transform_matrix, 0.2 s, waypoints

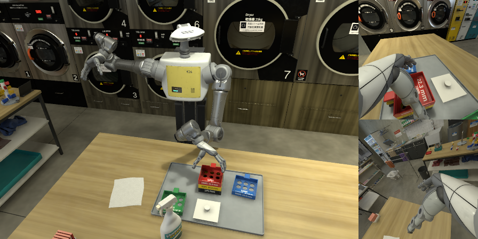R 298 -522 1273, 79 22 -58, 11 -97 -23, 104, tips 9 -10 133, 25 112 135, 7 113 135, -11 113 131. L 620 214 920, 53 0 -85, -2 -100 -1, 104, tips 7 25 126, 25 -127 125, 7 -128 126, -11 -128 122. Base. Camera 1604 310 1876, -82 -19 -55, -20 98 -4
right matrix: 0.609 0.110 0.786 0.298 -0.116 -0.968 0.225 -0.522 0.785 -0.228 -0.576 1.273; gripper: 0.104; thumb: 0.009 -0.010 0.133; index: 0.025 0.112 0.135; middle: 0.007 0.113 0.135; ring: -0.011 0.113 0.131
left matrix: 0.848 -0.023 0.530 0.620 -0.026 -1.000 -0.003 0.214 0.530 -0.011 -0.848 0.920; gripper: 0.104; thumb: 0.007 0.025 0.126; index: 0.025 -0.127 0.125; middle: 0.007 -0.128 0.126; ring: -0.011 -0.128 0.122
base: 0.000 0.000 0.000

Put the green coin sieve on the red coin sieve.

right matrix: 0.608 0.110 0.786 0.298 -0.115 -0.968 0.224 -0.522 0.785 -0.227 -0.576 1.273
left matrix: 0.810 -0.018 0.586 0.656 -0.031 -0.999 0.011 0.174 0.585 -0.027 -0.810 0.925; thumb: 0.007 0.026 0.126; middle: 0.007 -0.127 0.125
